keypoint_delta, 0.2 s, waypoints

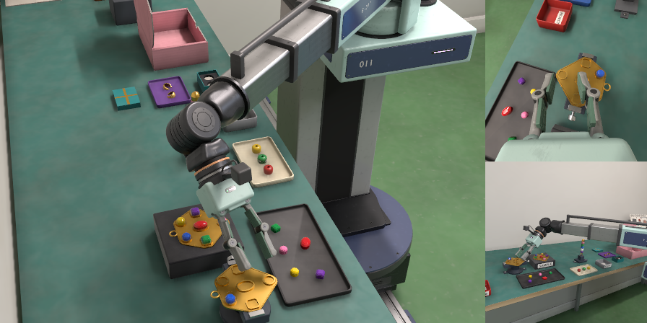R 18 761 746, 44 64 -63, -82 0 -58, 37. Camera 858, 0 61 79, 100 0 0

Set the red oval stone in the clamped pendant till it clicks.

R519509529521502535535502517
